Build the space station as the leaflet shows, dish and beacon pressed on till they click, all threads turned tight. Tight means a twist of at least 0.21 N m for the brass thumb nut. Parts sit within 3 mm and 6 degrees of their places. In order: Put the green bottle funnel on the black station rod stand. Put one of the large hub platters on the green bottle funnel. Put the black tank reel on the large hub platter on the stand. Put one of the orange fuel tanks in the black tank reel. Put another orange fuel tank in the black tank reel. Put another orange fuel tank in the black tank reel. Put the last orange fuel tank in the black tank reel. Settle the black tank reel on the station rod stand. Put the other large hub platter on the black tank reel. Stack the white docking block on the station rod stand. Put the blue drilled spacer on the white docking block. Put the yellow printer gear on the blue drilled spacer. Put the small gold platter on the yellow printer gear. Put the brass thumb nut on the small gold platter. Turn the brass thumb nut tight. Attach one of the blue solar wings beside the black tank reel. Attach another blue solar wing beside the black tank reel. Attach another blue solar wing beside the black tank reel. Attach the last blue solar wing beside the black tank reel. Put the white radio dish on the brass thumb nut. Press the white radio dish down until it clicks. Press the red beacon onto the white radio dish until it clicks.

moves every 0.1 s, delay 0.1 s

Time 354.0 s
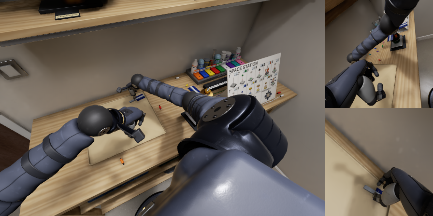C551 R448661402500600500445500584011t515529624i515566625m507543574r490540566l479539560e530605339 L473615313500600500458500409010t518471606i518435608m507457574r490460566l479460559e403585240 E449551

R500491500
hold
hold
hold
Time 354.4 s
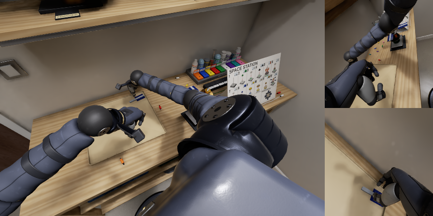C551 R449657403500600500445500584010t515529624i515565625m507543574r490540566l479539560e531604340 L473615313500600500458500409010t518471606i518435608m507457574r490460566l479460559e403585240 E449551

Rt500499500i499502500
Rt500490502i499512502
Rt500476502i499526502
Rt500466500i500534499
Rt501469497i501527496
R500499500i501515496
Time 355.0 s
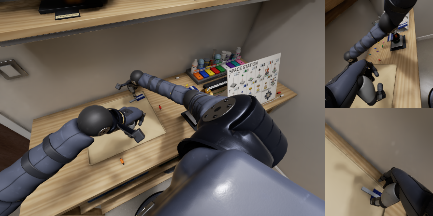C551 R449657403500600499445500584045t515507627i514591628m507543574r490540566l479539560e531604340 L473615313500600500458500409010t518471606i518435608m507457574r490460566l479460559e403585240 E449551

hold
Rt500497499
hold
R504504503500499501500t500508501i500491501
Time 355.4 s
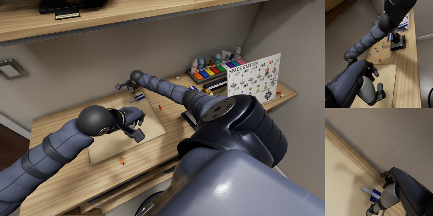C551 R448657403500600499445500584070t515489623i515603625m506543574r490540566l479539560e531604340 L473615313500600500458500409010t518471606i518435608m507457574r490460566l479460559e403585240 E449551

R511511508499499503500t500515501i500488501
R516516511498499504500t500515499i500490500
R517516512497498504500t500512494
R513511509t500511486i500493489
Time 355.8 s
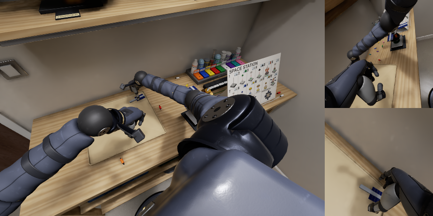C551 R452661405497600498444500583050t516502624i515590626m506543574r490540566l479539560e533604340 L473615313500600500458500409010t518471606i518435608m507457574r490460566l479460559e403585240 E449551

Rt500511484i500489483
Rt501510488i501490484
Rt501512494i501491491
R500500500t501510498i502490497
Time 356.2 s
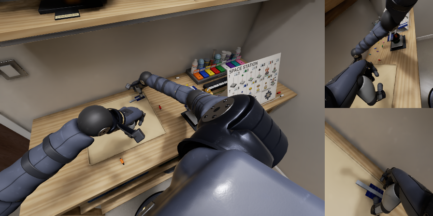C551 R455664408495600496443500582030t516516608i516579610m506543574r490540566l479539560e534604340 L473615313500600500458500409010t518471606i518435608m507457574r490460566l479460559e403585240 E449551

Rt501510499i501490499
Rt500499500i500499499
Rt500499499i500499499m500500498r500501498l500500498
Rt500499500i500496500m499500500r500501500l500500499
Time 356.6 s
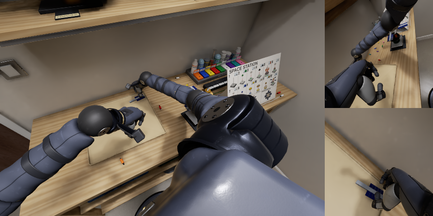C551 R455664408495600496443500582015t517526606i517569607m506543574r490540566l479539560e534604340 L473615313500600500458500409010t518471606i518435608m507457574r490460566l479460559e403585240 E449551

Rt500502500i500496501m500500501l500500501
Rt500504501i500496501m500500501l500500501
Rt500501500i500499500
R499501499t500502500i500499500
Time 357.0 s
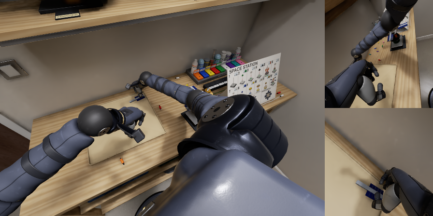C551 R455664408495600496443500582014t517526606i517566608m506543574r491541566l479539560e534604340 L473615313500600500458500409010t518471606i518435608m507457574r490460566l479460559e403585240 E449551

R493506494500500501500t500500499i500498499
R487512490t501503499i501495498m500500497r500500498l500500498
R486517489t501500500i500499500m500501500r500499500l501500500
R488518491t500503501i500497501m500500501l500500501
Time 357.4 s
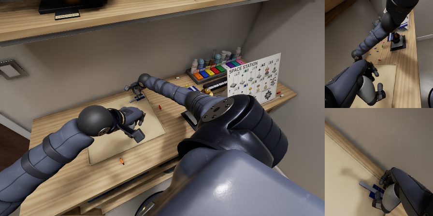C551 R452666405494600496443500582011t517528606i518564607m506543573r491541565l479539559e532605339 L473615313500600500458500409010t518471606i518435608m507457574r490460566l479460559e403585240 E449551

R493518494t500504501i500496501l500500501
R497516498
R500510500t500504500i501495500
Rt500503500i501495500
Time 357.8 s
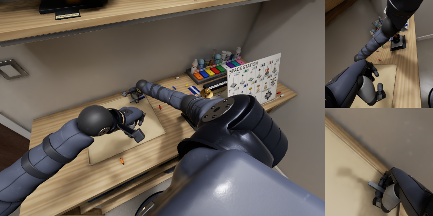C551 R449674403494600496443500582005t518532607i518560608m506543574r491540566l479539560e528608336 L473615313500600500458500409010t518471606i518435608m507457574r490460566l479460559e403585240 E449551

Rt500503500i501495500
Rt500499499i500499499
Rt500502498i500497498m500500498r499501499l500500498
Rt500503497i500497497m500500497r500500497l501500497
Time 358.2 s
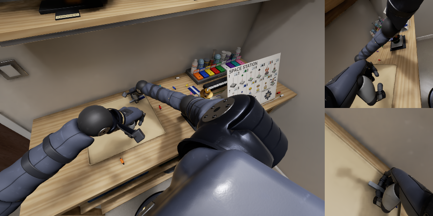C551 R449674403493600496443499582002t518533607i519557608m506543574r491540566l479539560e527608336 L473615313500600500458500409010t518471606i518435608m507457574r490460566l479460559e403585240 E449551

Rm500500497
Rt501504499i501496499m500500497r500500497l501501497
Rt500503499m500500497r500500497
Rm500500497l500500498
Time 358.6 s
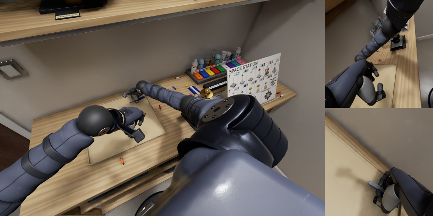C551 R449674403494600496443499582001t518534606i519557607m506543571r490540563l479539556e527608336 L473615313500600500458500409010t518471606i518435608m507457574r490460566l479460559e403585240 E449551

Rm500500497r500500497l500500498
hold
Ri500495498m500500497r500501497l500501498e496507493
Re492512488
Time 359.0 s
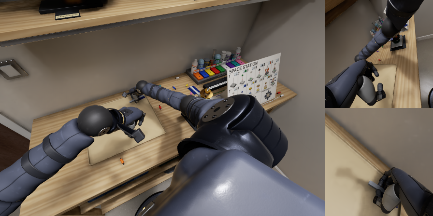C551 R449674403494600496443499582001t518534606i519557608m506543567r491540559l479540554e527608336 L473615313500600500458500409010t518471606i518435608m507457574r490460566l479460559e403585240 E449551

Rm500500497l500501498e491512487
Rm500501498r499501499e492509490
hold
hold
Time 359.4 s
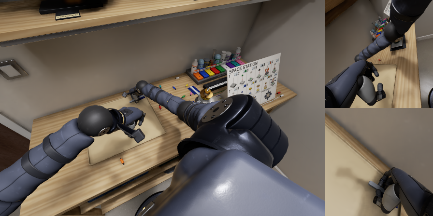C551 R449674403493600496443499582002t518534606i518557608m507544564r490541557l478541552e524613332 L473615313500600500458500409010t518471606i518435608m507457574r490460566l479460559e403585240 E449551

Rm500501499r500501499l500501499
hold
hold
R501493500
R502485500
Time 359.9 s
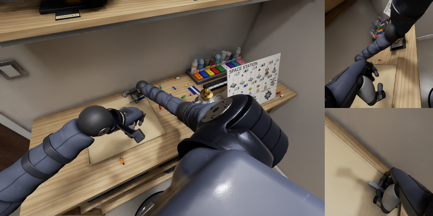C551 R449674403494600496443500582002t518534606i518557608m506545563r490542556l478542551e524613331 L473615313500600500458500409010t518471606i518435608m507457574r490460566l479460559e403585240 E449551

R506477501
R514475502
R528477505
R540481507500501500500
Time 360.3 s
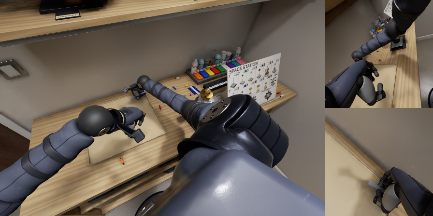C551 R453665404494600496443499582002t518534606i518557608m506545563r490542556l478542551e529612332 L473615313500600500458500409010t518471606i518435608m507457574r490460566l479460559e404585240 E449551

R546482508
R548481508500501500500
R548481508
R548481508500501500500
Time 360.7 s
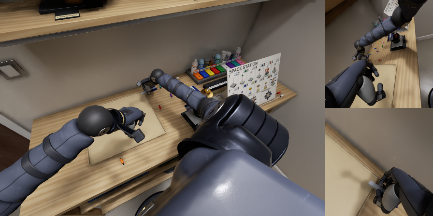C551 R473657407494600497444499583002t518534606i518557608m506545563r490542556l478542551e546609333 L473615313500600500458500409010t518471606i518435608m507457574r490460566l479460559e403585240 E449551

R549481508
R549481507500501501500
R548481506
R548481506500501500500
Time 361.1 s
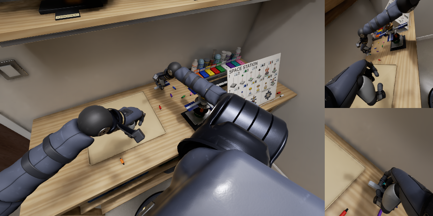C551 R494649410493600497445498584002t518534606i518557608m506545563r490542556l478542551e563601332 L473615313500600500458500409010t518471606i518435608m507457574r490460566l479460559e403585240 E449551

R548481505
R548481503500501500500
R548481501500502500500e526489485
R549481499
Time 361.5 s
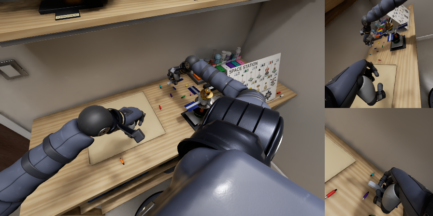C551 R515641412492600498447498585002t518534606i518557608m506545563r490542556l478542551e577593329 L473615313500600500458500409010t518471606i518435608m507457574r490460566l479460559e403585240 E449551

R549483496500501500500
R549483493501502500500
R549485491
R549488488500502500500
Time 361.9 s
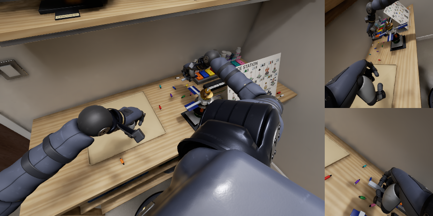C551 R537633410492600499449497586002t518534606i518557608m506545563r490542556l478542551e586591320 L473615313500600500458500409010t518471606i518435608m507457574r490460566l479460559e403585240 E449551

R545494480500502500500
R539500473
R531503471500501499500
R524505472
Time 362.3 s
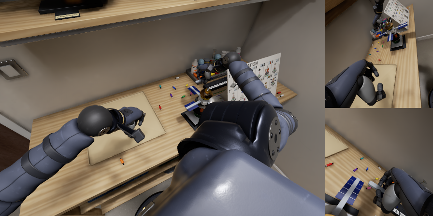C551 R555631401492600500451496587002t518534606i518557608m506545563r490542556l478542551e592594308 L473615313500600500458500409010t518471606i518435608m507457574r490460566l479460559e403585240 E449551

R520506472500500500500
R519507472
R519508471e507502469
R518508472
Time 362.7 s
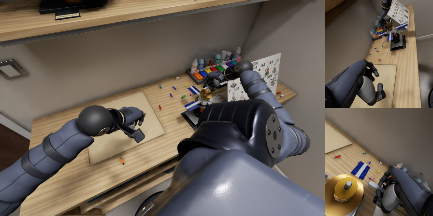C551 R563633391492600500451496587002t518534606i518557608m506545563r490542556l478542551e596598294 L473615313500600500458500409010t518471606i518435608m507457574r490460566l479460559e403585240 E449551

R515506475
R511505480
R506503488
hold
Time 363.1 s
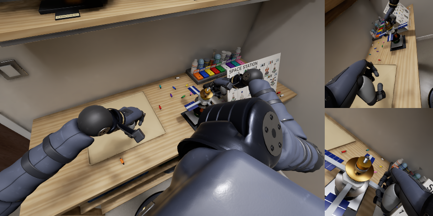C551 R570636380492600500451496587002t518534606i518557608m506545563r490542556l478542551e597599283 L473615313500600500458500409010t518471606i518435608m507457574r490460566l479460559e403585240 E449551

hold
hold
hold
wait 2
R500500500
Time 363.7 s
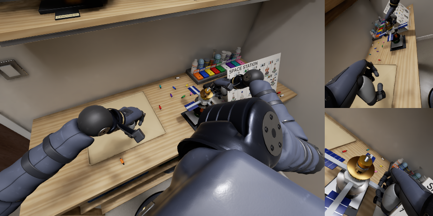C551 R570637379492600500451496587002t518534606i518557608m506545563r490542556l478542551e597599281 L473615313500600500458500409010t518471606i518435608m507457574r490460566l479460559e403585240 E449551

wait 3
R500499500501501500500
R499499501503501499500
R496499499
R494499497
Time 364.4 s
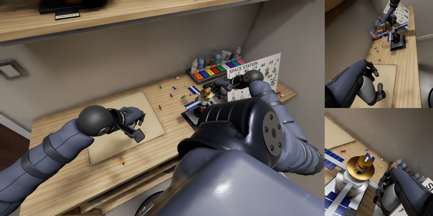C551 R570636380492600502452494587002t518534606i518557608m506545563r490542556l478542551e597599281 L473615313500600500458500409010t518471606i518435608m507457574r490460566l479460559e403585240 E449551

R495500496
R495500497
R495500497
R495500497t500503499i501495497r500501500
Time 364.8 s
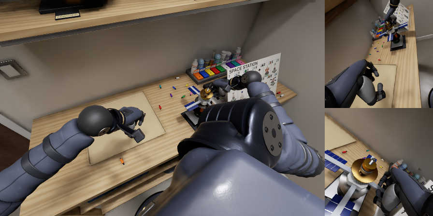C551 R568636378493600503452494587002t518534606i518557608m506545563r490542556l478542551e597600280 L473615313500600500458500409010t518471606i518435608m507457574r490460566l479460559e403585240 E449551

hold
R499499499
hold
hold
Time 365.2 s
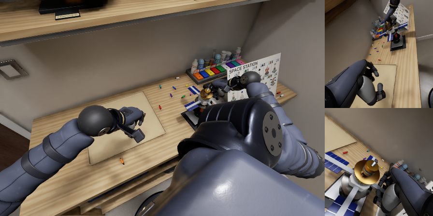C551 R567636378493600503452494587002t518534606i518557608m506545563r490543556l478542551e597600279 L473615313500600500458500409010t518471606i518435608m507457574r490460566l479460559e403585240 E449551

R497500498
R493500496
R492500496
R492500496500499500500t500502499i501496498
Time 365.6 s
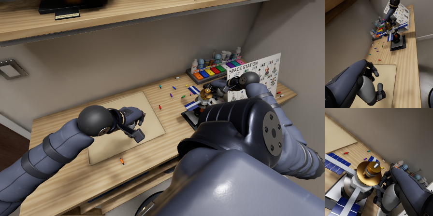C551 R565636376493600503452494587002t518534606i518557608m506545563r490543556l478542551e596600278 L473615313500600500458500409010t518471606i518435608m507457574r490460566l479460559e403585240 E449551

R495500497t500501500i500499499
Rt500499500i500501500
Rt500498500i500502500
Rt500496500i500503500
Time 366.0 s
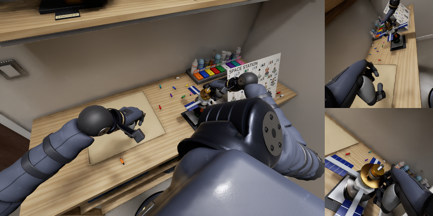C551 R563636376493600502451494587004t518533607i518558608m506545563r490543556l478542551e596600278 L473615313500600500458500409010t518471606i518435608m507457574r490460566l479460559e403585240 E449551

Rt500495501i499504499
Rt500497500i499506500m500499505r500499502l500498504
Rm500498507r500498506l500499503
R500498500m500499508r500499504l501498506
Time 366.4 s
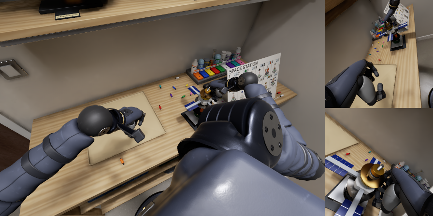C551 R563636376493600502451494587011t517528607i518563608m506544565r490542557l478541552e596600278 L473615313500600500458500409010t518471606i518435608m507457574r490460566l479460559e403585240 E449551

R500492500m500500506r500499503l500499503
R499485500m500500504r500500502l500500503
R499482500m500500503l500500502
R500484500r500500502
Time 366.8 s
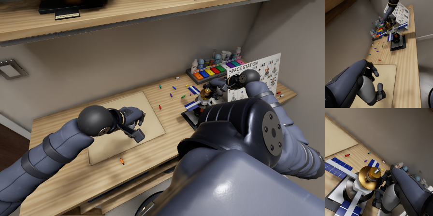C551 R563632376493600503451494587011t518529607i517565608m506543573r490541562l478540557e597599278 L473615313500600500458500409010t518471606i518435608m507457574r490460566l479460559e403585240 E449551

R500491500r500500502
Rr500500502l501500501
Rr500500502
Rl500500501
hold
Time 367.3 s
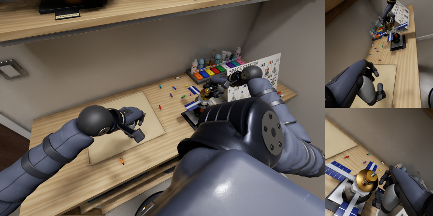C551 R563629376493600502451494587011t518528607i517565608m507543574r490541565l479540559e598598279 L473615313500600500458500409010t518471606i518435608m507457574r490460566l479460559e403585240 E449551

Rt500498504i499504506
Rt500487514i497516515
Rt500474518i497531516
Rt499467512i499534508r500499501
Rt499472503
